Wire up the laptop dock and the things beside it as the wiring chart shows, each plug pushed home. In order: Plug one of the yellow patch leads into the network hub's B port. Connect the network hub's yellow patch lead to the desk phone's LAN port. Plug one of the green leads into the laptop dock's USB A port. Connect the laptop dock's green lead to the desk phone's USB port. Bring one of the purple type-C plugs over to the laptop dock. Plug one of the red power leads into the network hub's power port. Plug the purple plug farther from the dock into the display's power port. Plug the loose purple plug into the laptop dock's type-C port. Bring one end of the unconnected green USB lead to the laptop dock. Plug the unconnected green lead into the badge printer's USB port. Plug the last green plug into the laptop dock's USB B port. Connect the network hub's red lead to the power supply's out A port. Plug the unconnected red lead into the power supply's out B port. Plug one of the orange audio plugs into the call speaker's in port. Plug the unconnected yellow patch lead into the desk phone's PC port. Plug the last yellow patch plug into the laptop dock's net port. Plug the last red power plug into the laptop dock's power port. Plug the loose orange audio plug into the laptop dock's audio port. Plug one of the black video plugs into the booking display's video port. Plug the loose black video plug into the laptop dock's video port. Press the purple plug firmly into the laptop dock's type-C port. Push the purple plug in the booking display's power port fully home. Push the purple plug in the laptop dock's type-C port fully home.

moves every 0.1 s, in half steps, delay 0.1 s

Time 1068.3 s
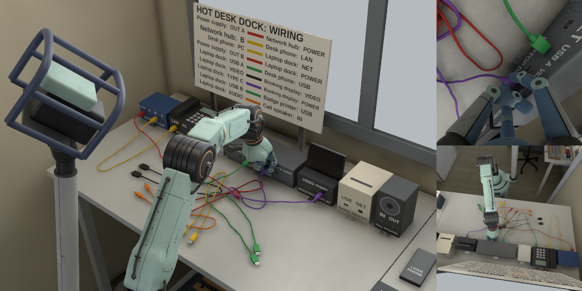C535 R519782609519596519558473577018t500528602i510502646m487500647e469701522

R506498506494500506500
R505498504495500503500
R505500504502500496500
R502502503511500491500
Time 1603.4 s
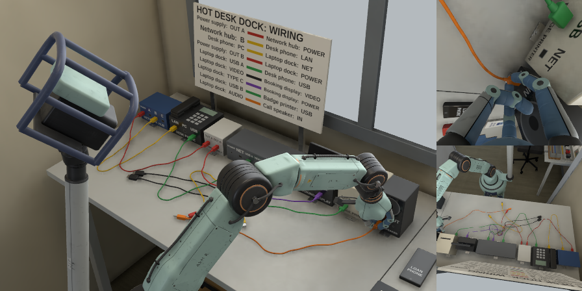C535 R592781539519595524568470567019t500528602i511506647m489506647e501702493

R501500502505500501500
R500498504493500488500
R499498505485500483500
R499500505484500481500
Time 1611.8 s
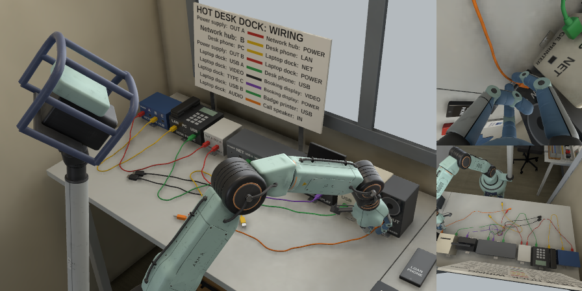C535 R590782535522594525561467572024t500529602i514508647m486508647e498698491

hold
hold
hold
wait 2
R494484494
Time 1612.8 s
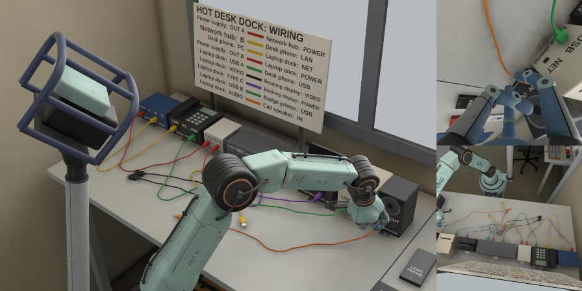C535 R583774532521594526558467574028t500528602i517509647m484509647e493694489

R404474498499452503500
R407488508498440504500
R410494513497432502500
R416496514497430502500
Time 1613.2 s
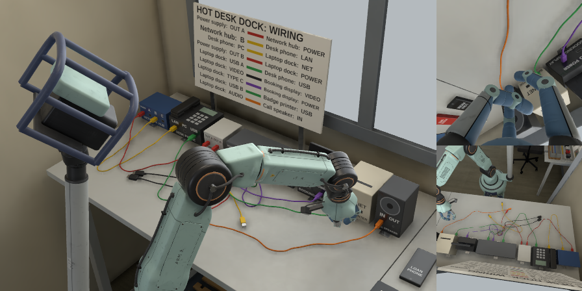C535 R563769532510595530527468591028t500529602i517509647m484509647e480685484

R417496513497428502500
R420496514497424502500
R425498514497424502500
R427498514498424501500
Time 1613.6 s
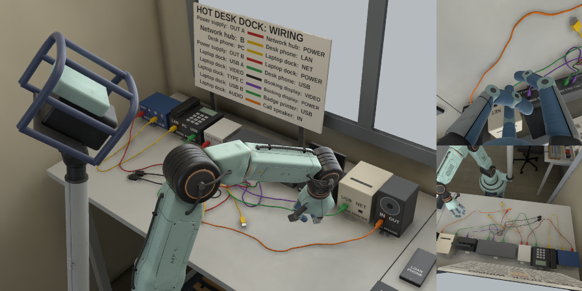C535 R544768535493596529475470592028t500528602i517509647m484509647e474682483

R426498513498422501500
R429500513497424499500
R429500513497424499500
R429500513497424499500
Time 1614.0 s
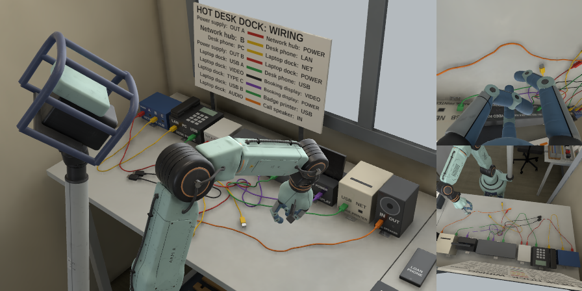C535 R528768537480596519427472563028t500529602i517509647m484509647e470681484

R429500513497424499500
R427500514499424498500
R426500515499426498500
R423502515499426498500
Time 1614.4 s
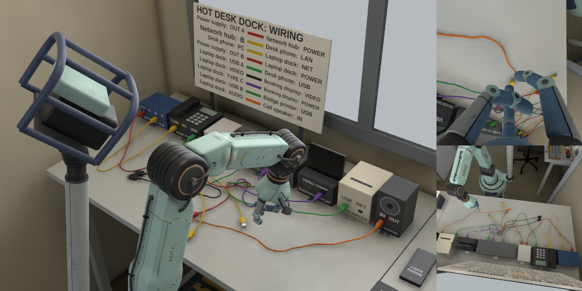C535 R512768540475597504404475512028t500529602i517509647m484509647e466680484

R423504515500426500500
R420504514500428500500
R419506515502430499500
R412510516502432499500
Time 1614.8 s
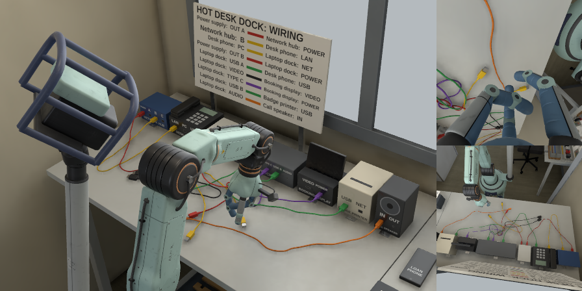C535 R494769543478597490412476459028t500528602i517509647m484509647e462678483

R408514517502434499500
R403520517502442499500
R402528515503452501500
R413538514501470502500
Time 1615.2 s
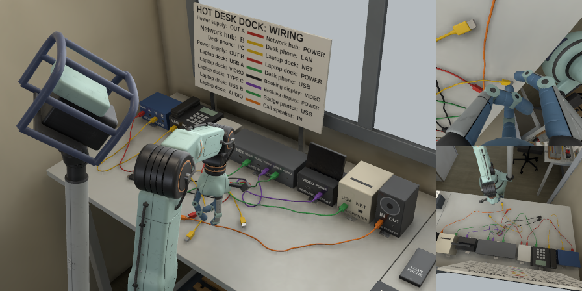C535 R474773546487597482440478423028t500529602i517509647m484509647e459678481

R430544511501488502500
R456538507
R479528503
R494516501
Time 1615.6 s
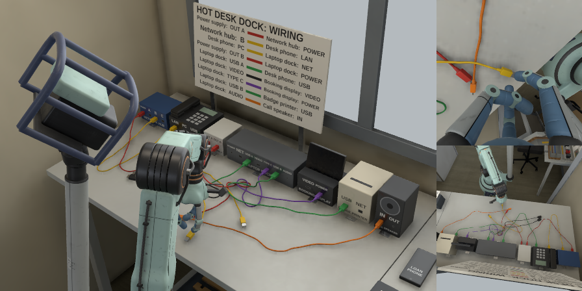C535 R461781548489598481448478417028t500528602i517509647m484509647e459678484

hold
hold
hold
Ri502501500m498501500
hold
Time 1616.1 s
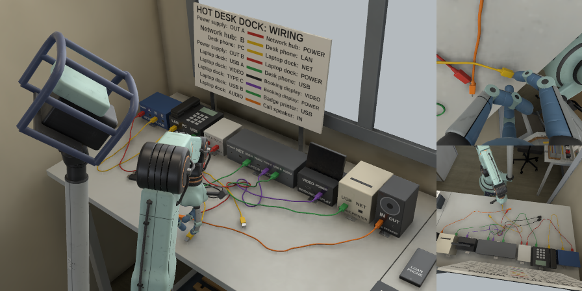C535 R461783548488598481448478417028t500529602i517509647m484509647e459679485

Ri501501500
hold
hold
hold
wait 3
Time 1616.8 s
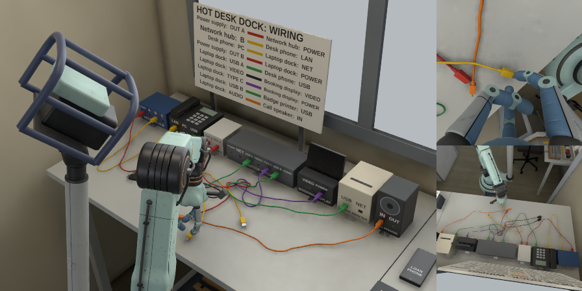C535 R461783548488598481448478418031t500529602i518510647m482510647e459679485

hold
R502502503500498500500
R501506506
R501508506500498500500
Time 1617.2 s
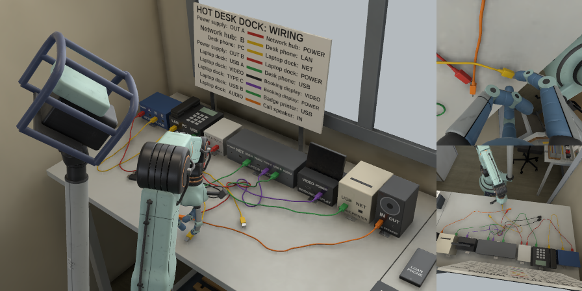C535 R461783549488598481449478417031t500529602i518510647m482510647e459679486

R503508505
R504508507498498501500
R502508508497496499500
R501508506
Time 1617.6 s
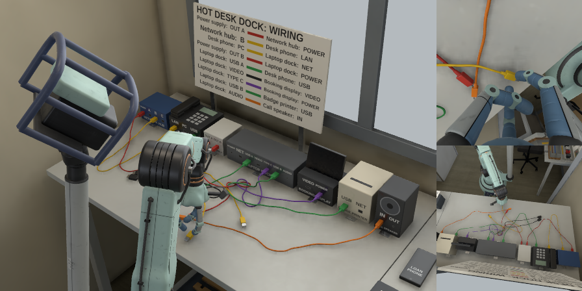C535 R461785550488597480450477417031t500528602i518510647m482510647e459680488

R503506505500498500500
R502508503
R501510502
R500512500
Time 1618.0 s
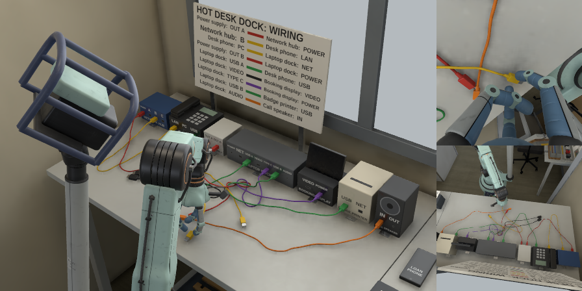C535 R462786551489597480451477416031t500529602i518510647m482510647e460680490

R499512498
R500510500
R500510500
R500510500
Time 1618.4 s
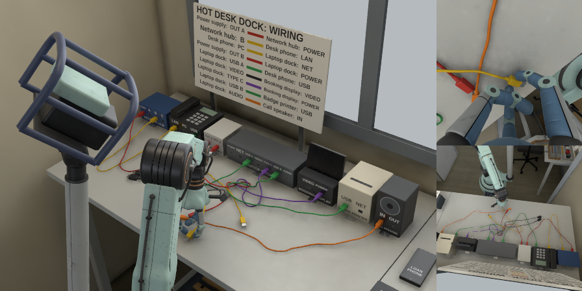C535 R462789551489597480451477416030t500528602i518510647m482510647e460681491

R500510500
R500500500
hold
hold
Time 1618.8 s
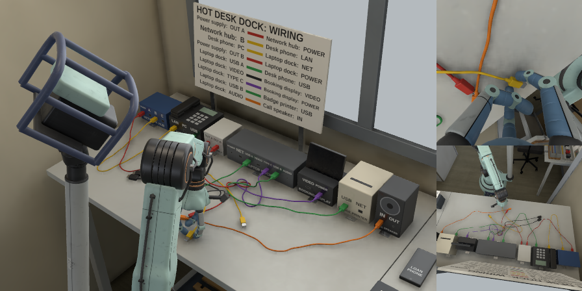C535 R462789551488597480451477416031t500529602i518511647m482511647e460681492

hold
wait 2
R500498500
hold
R500498500
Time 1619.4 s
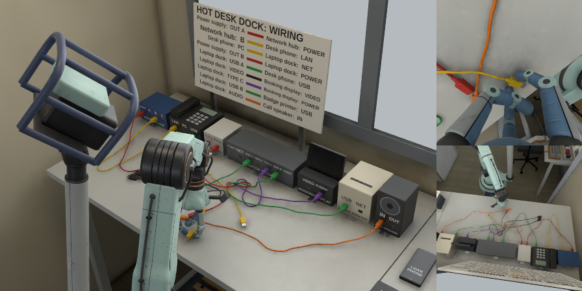C535 R462789551489597480451477416031t500529602i518510647m482510647e460681492

hold
hold
hold
Ri492495500m508495500
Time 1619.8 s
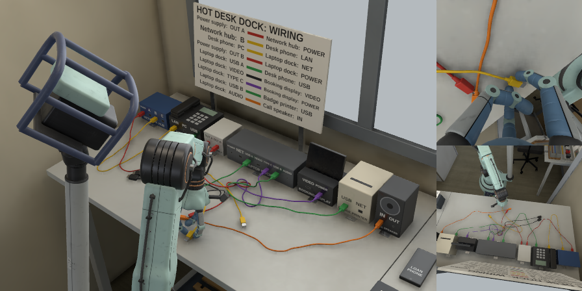C535 R462789551489597480451477416031t500528602i518510647m482510647e460681492

hold
hold
Ri494497499m507497499
Ri491497497m510497497
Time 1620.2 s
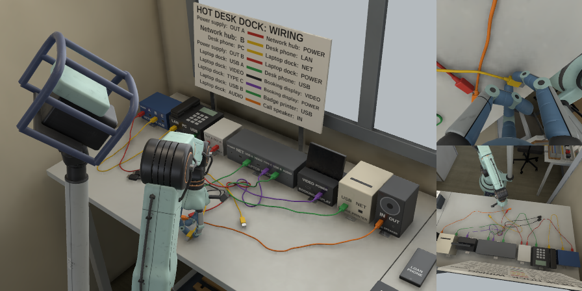C535 R462789551489597480451477416023t500529602i514507648m486507648e460681492

Ri488496495m513496495
Ri485496493m516496492
Ri483496492m517496491
Ri481497490m519496489
hold
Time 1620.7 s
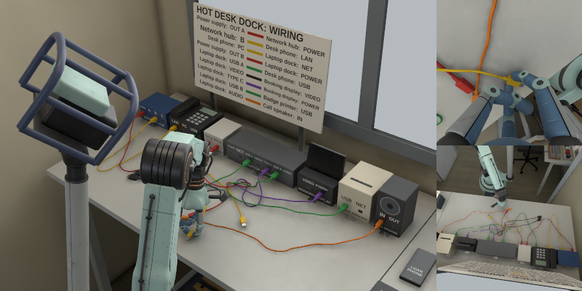C535 R462789551489597480451477416021t500529602i513505648m488505648e460681491

hold
R499488491
R499472482502500499500
R498464476
